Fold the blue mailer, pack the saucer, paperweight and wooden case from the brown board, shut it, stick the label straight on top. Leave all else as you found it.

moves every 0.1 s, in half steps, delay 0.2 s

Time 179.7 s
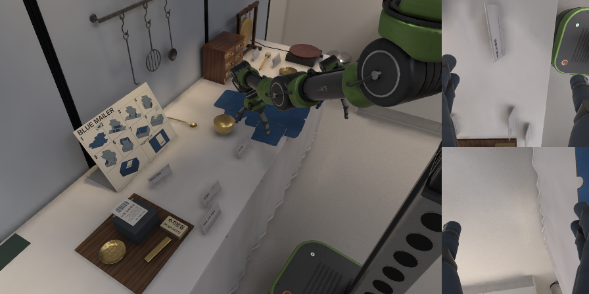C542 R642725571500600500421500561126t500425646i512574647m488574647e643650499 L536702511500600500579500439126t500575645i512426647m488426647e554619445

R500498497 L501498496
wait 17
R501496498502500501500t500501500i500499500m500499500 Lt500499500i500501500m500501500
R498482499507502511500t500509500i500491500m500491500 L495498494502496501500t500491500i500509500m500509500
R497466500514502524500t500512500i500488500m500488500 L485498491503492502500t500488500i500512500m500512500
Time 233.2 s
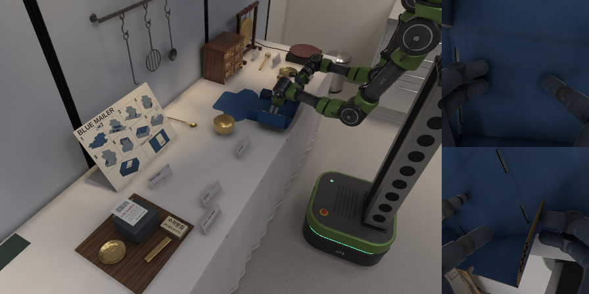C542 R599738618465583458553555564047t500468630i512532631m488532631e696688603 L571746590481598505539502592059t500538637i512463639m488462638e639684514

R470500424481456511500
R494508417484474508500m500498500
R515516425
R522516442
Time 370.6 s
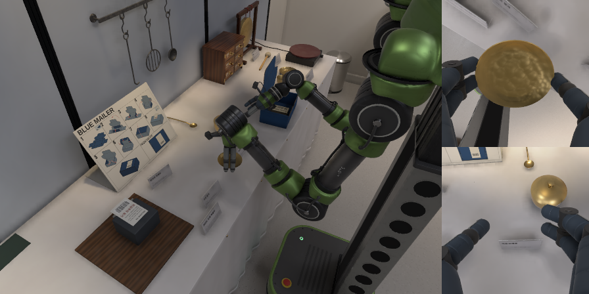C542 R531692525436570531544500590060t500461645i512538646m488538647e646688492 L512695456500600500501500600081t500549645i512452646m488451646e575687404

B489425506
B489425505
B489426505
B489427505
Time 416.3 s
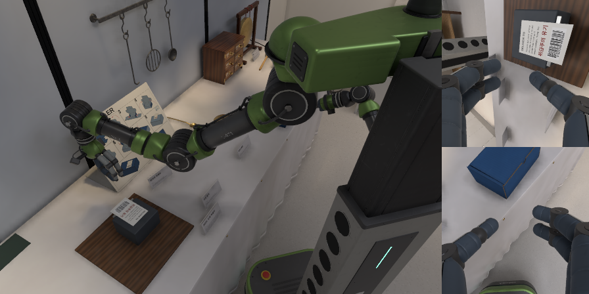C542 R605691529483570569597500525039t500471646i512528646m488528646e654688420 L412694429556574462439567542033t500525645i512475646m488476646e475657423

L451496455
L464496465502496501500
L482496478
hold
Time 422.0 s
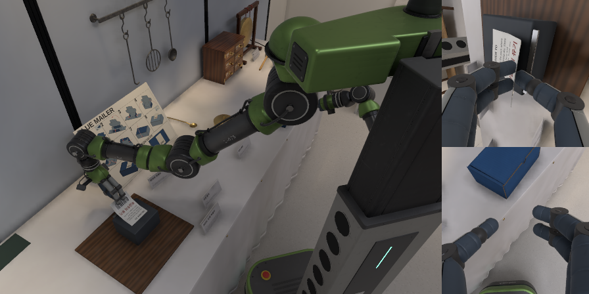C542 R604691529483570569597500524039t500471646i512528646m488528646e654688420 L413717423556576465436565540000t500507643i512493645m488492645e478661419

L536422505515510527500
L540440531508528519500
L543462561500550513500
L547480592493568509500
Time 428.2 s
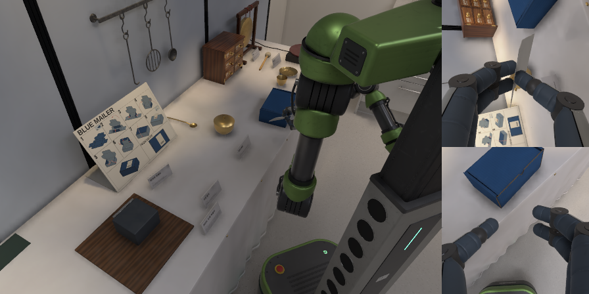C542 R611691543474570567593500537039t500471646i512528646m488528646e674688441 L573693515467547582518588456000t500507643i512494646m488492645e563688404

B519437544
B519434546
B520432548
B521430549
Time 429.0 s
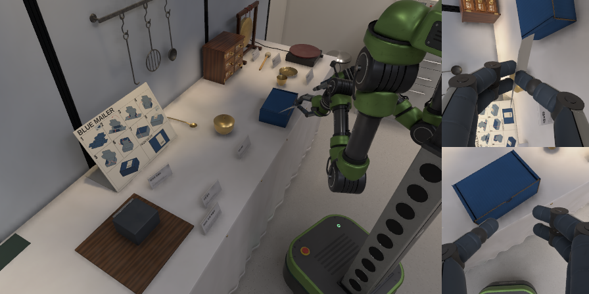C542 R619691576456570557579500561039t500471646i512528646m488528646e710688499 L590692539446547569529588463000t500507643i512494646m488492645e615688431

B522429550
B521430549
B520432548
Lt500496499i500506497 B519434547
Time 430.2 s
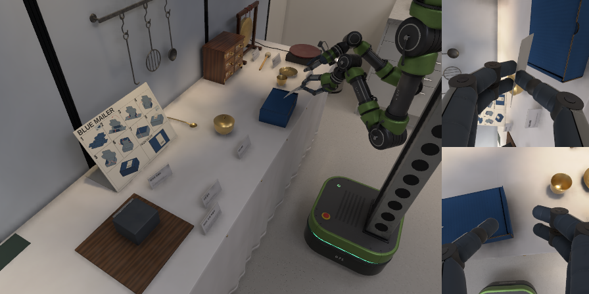C542 R614691623438570535549500587039t500471646i512528646m488528646e728688585 L602693577423547543541588477000t500507644i512494645m488493645e665688486

B507472519
B506478515
B504484511
B503490507
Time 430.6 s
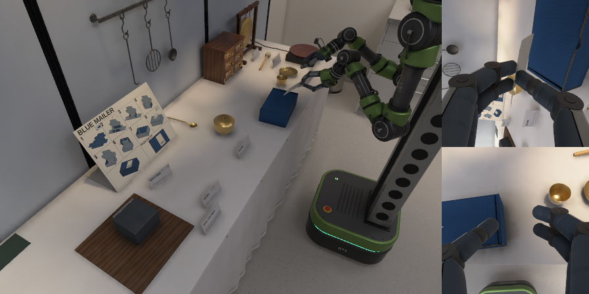C542 R612692629436570531544500590039t500471646i512528646m488528646e728688596 L602693583421547538543588479000t500507644i512494645m488493645e670688494

hold
R501498496
hold
hold
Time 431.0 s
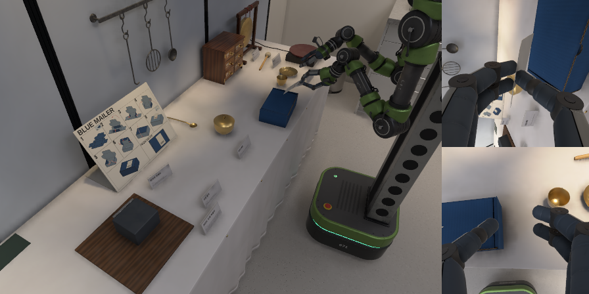C542 R611691632435570530542500591039t500471646i512528646m488528646e727688601 L602693585420547536543588480000t500507644i512494645m488493645e672688498

hold
hold
R493504502496500495500 L497508510
R482510501494500485500 L491522521
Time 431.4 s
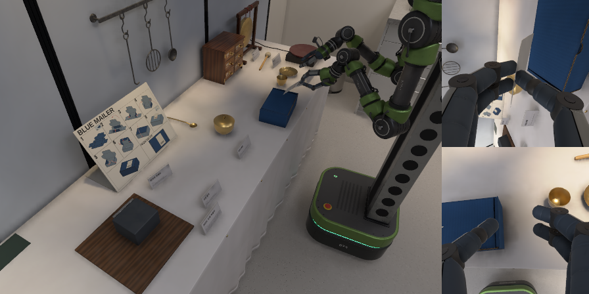C542 R611691631435570530542500591039t500471646i512528646m488528646e727688601 L602693585420547537543588480000t500507644i512494645m488493645e672688498

R464518505488500473500 L481544541
R448528508484500462500 L473562558500498500500
R436532511480500454500 L469570562
R431536510478498450500 L470570555
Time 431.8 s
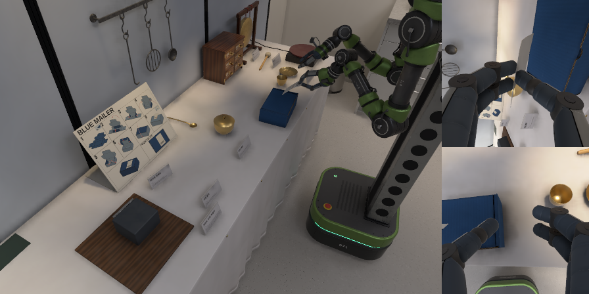C542 R608693632440575528542500591039t500471646i512528646m488528646e721688604 L601696588420547537543588480000t500507644i512494645m488492645e671688500

R431534510476498449500 L477564540
R433534509476498449500 L480560525
R434534510478500450500 L485556513
R436534511480500451500 L487554507
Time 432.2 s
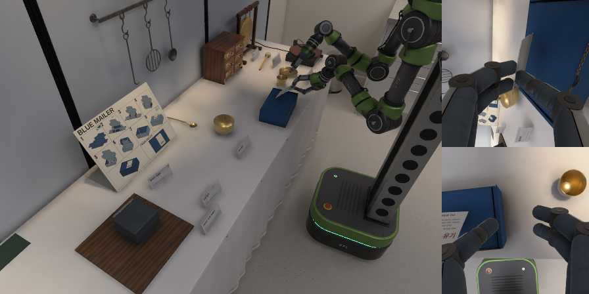C542 R598700634463591517541499591039t500471646i512528646m488528646e698687613 L595708598419547535543588481000t500507644i512494645m488493645e668689506

R447528510482500461500 L488550506
R461518505486500472500 L491542505
R479510501492500484500 L495528504
L500512500
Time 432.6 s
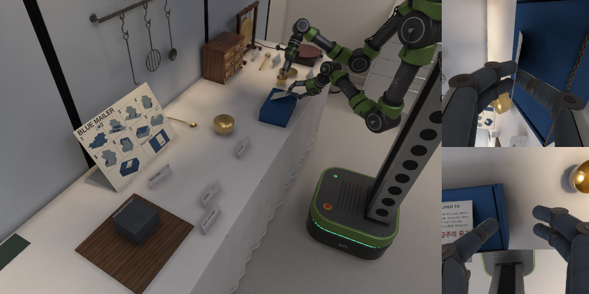C542 R587706635490599506541499591039t500471646i512528646m488528646e676680620 L593717600419547536543588481000t500507644i512494645m488493645e668689507

hold
hold
hold
hold
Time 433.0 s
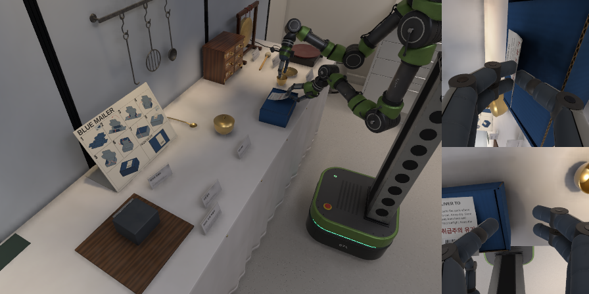C542 R585707635498600502540499591039t500471646i512528646m488528646e671677622 L592720601419547536543588481000t500507644i512494645m488493645e668689507

hold
hold
R502498497
hold
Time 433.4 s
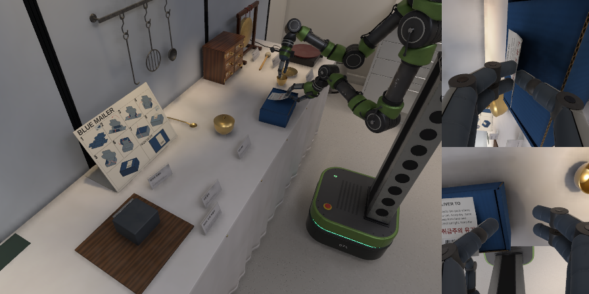C542 R585707635497600503540499591039t500471646i512528646m488528646e671677622 L592721601419547536543588481000t500507644i512494645m488492645e668689507

R500498497
hold
hold
R501498498
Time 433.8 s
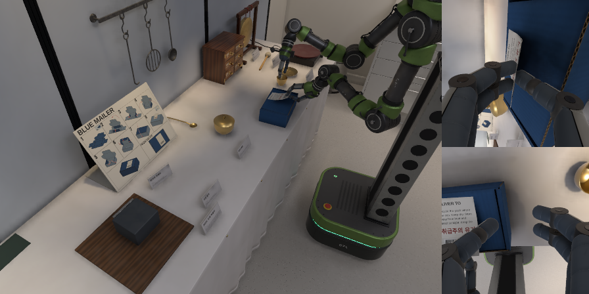C542 R585707635497600503540499591039t500471646i512528646m488528646e671677622 L592720601419547536543588481000t500507644i512494645m488493645e668689507

hold
R499500492 L501494498
R493504479 L501488498
R483512457 L503482500500496500500
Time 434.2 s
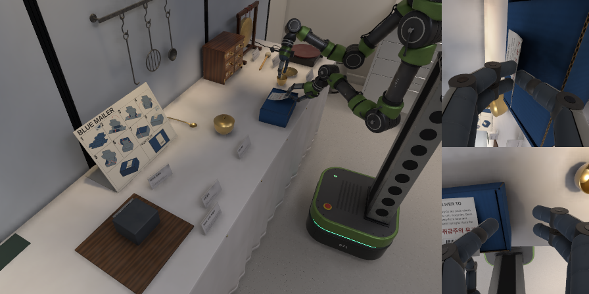C542 R584707635497600503540499591039t500471646i512528646m488528646e671677622 L592720601419547536543588481000t500507644i512494645m488493645e668689507

R471522430 L504482501500488500500
R461528407 L506490499500484500500
R455532395 L506502499
R459534400 L503510500502492501500
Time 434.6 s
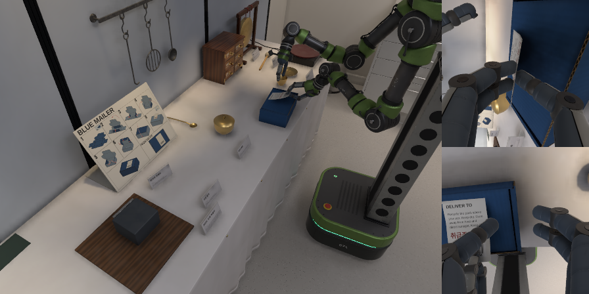C542 R581710627498600503540499591039t500471646i512528646m488528646e670677620 L592718601418547533544588482000t500507644i512494645m488492645e667689508

R465534415 L501514498
R477540439 L501512498
R487552465
R495556484
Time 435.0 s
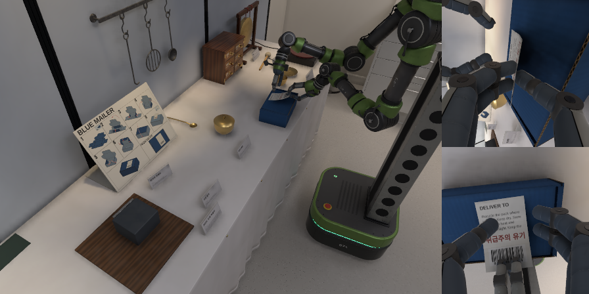C542 R574716611498600503540498591039t500471646i512528646m488528646e667676614 L592720601417547529544588485000t500507644i512494645m488492645e667689509

R499548494 L503500500
R501532498
hold
hold
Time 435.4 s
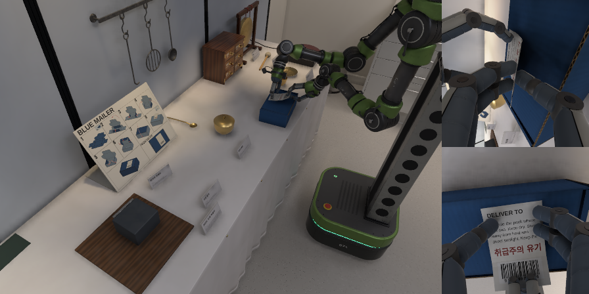C542 R573724608498600503540498591039t500471646i512528646m488528646e667676612 L592720600417547529544588485000t500507644i512494645m488493645e667689509

hold
R502506501 L500498500i500504498m500504499
R502510501t500499500 L499496502t500499500i500502500m500501500
R503510500 L499494502t500501500i500499500m500499500
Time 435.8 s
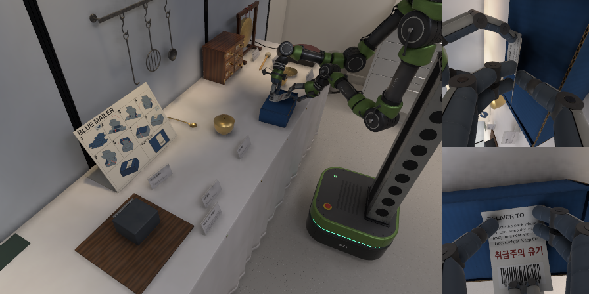C542 R573726608497600502540499591039t500472645i512528646m488528646e667676612 L592721600417547529544588485000t500507644i512494645m488493645e667689509

R506510499 L498494503t500502500i500498500m500497500
R512510497t500498501m500499500 L496494502t500504500i500497500m500496500
R518512493 L496494502t500505500i500495500m500495500
R525512491 L496496502t500510500i500492500m500493500
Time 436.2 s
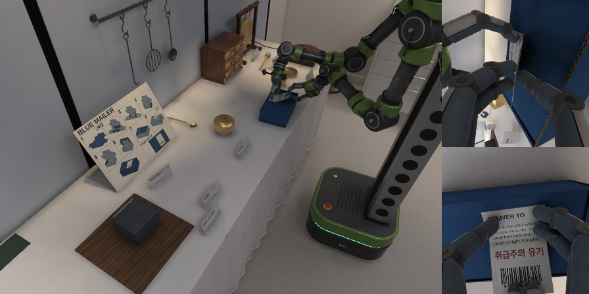C542 R573726608497600502540499591039t500472645i512528646m488528646e667676612 L592720601417547529544588485001t500509644i512492646m488490646e667689510

R529512489 L499496502t500510501i500492501m500494501
R529514489m500500501 Lt500509501
R526514490t500498501 L499496502t500506501m500497501
Rm500502502 L502496501
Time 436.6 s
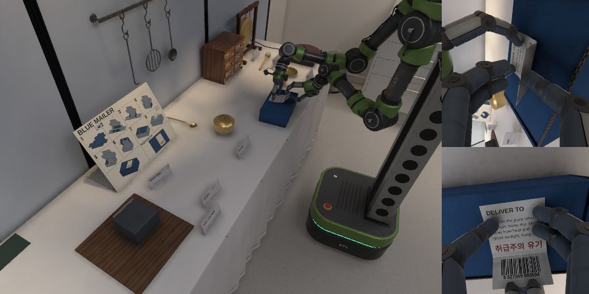C542 R575726607496600502541499591038t500472645i512528646m488526646e670677612 L591719601417547529544588485018t500519645i512485646m488484646e667689510

L503496500i500499500
L506496499t500498500
Rt500498501m500503501 L507496498t500497500
L507494498t500495500
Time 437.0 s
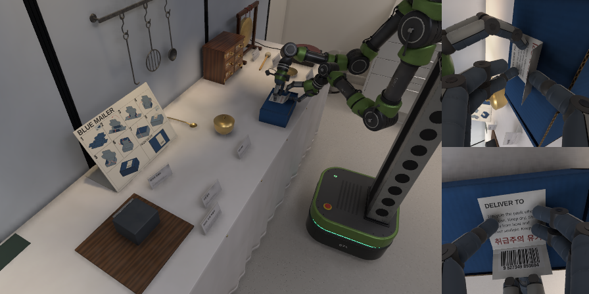C542 R577726606496600502541499591038t500471645i512528646m488526646e672678611 L591719601417547529544588485026t500525646i512483647m488482647e666689510

Rm500504501 L510494497t500494499
Rm500504502 Lt500493498
L510494497t500491498
Rm500504502 L510494497t500490497
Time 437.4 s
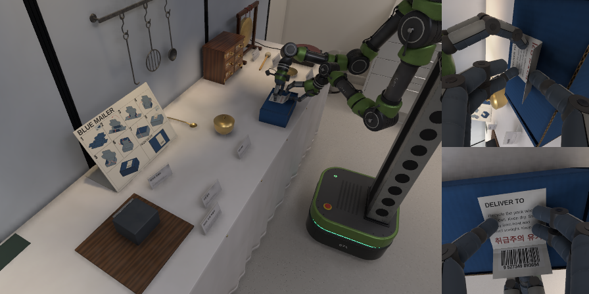C542 R577726606497600502540499591039t500471645i512528646m488527646e672678611 L592719601417547529544588485026t500525647i512482647m488482647e667689510

Rt500498501 L511492496t500490497
L511492496t500489496
Rm500505502 L511492496t500488496
L511492496
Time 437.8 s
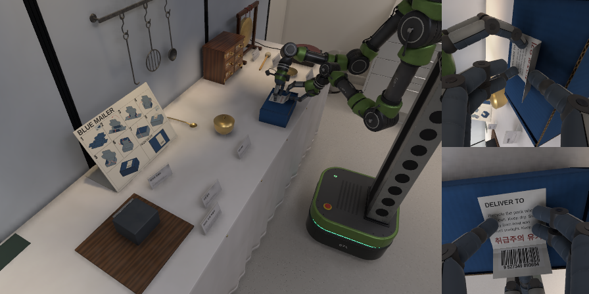C542 R577726606497600502541499591039t500471646i512528646m488527646e672678611 L592719601416547529544589485024t500524647i512482647m488482647e667689509

L512490497t500487495
L512490497t500487495
Rm500506502 L512488497t500487495
Rt500497501 L512488497t500486495
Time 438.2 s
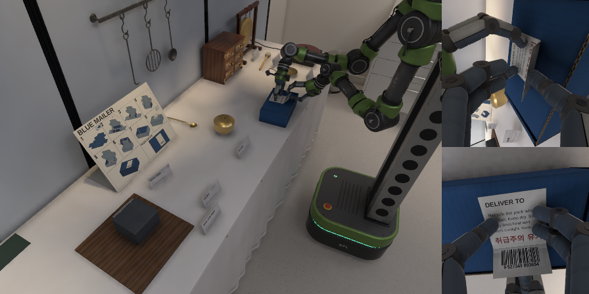C542 R577726606497600502541499591039t500471646i512528646m488527646e672678611 L593718600416547529544588485023t500522647i512482647m488482647e667689509

L514488495t500486494
L515488497t500486494
L516486495t500486494
Rm500506502 L519484495t500489496
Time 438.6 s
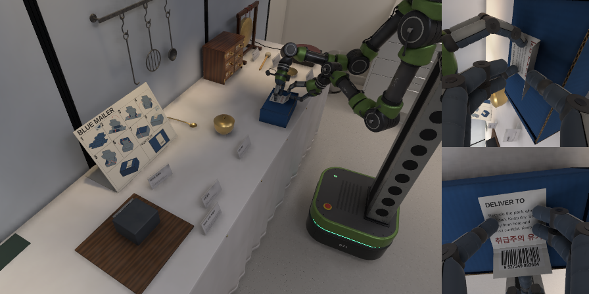C542 R578726606497600502541499591039t500472646i512528646m488527647e672678611 L594718600416547529544589485022t500521646i512482647m488482647e667689508

L515492494498500499500t500505502
Rm500506501 Lt500509504
Lt500508503
hold
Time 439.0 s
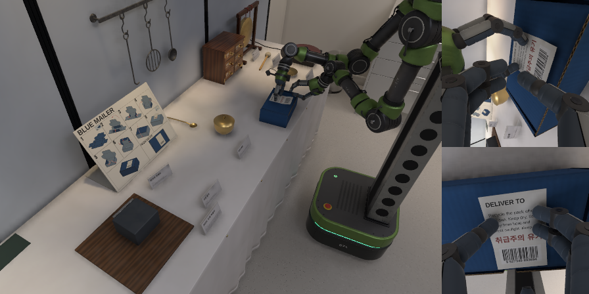C542 R578726606497600502541499591039t500471646i512528646m488527647e672678611 L597716599417547529544588485014t500513643i512482647m488482647e668689507

Rt500496501m500506501
hold
hold
Rm500506501
hold
L500500500
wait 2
L512492494
L527484488
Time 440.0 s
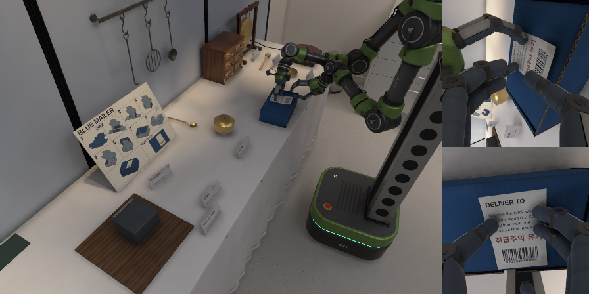C542 R578726606497600502540500591039t500471646i512528646m488528647e672678611 L597716599417547529544588485019t500519645i512482647m488482647e668689507

L538476477503498500500
R506514499 L539472462508496496500
R512514497t500495500 L529472436516492492500
R522514492 L513474411527488488500
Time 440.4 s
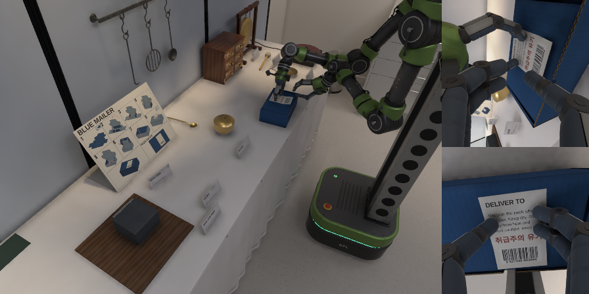C542 R578726606497600502540500591039t500471646i512528646m488528647e672678611 L601713597417547529545588485019t500519645i512482647m488482647e669689505

R533514487t500496501m500505502 L502474390535482484500
R542514482t500498501m500503501 L499474378542480482500
R547514481t500506499i500496499m500496499 L500472373543478480500
R549514482t500512497i500492498m500490498 L501472372543480480500
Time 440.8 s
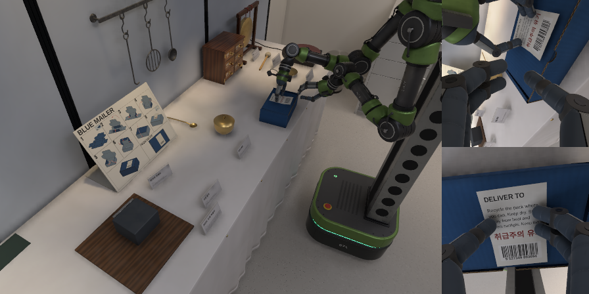C542 R581726605496600502541499591043t500469645i512528646m488530647e675680610 L603709580418549531553585506019t500519645i512482647m488482647e678686487

R549514482t500515496i500489498m500487498 L498472375542480482500
R546512483t500510498i500493499m500491499 L499474380539480482500
R541510483t500502500i500500501m500499500 L499478403533482487500
R535506487t500496502i500505502m500504502 L499484429525486491500
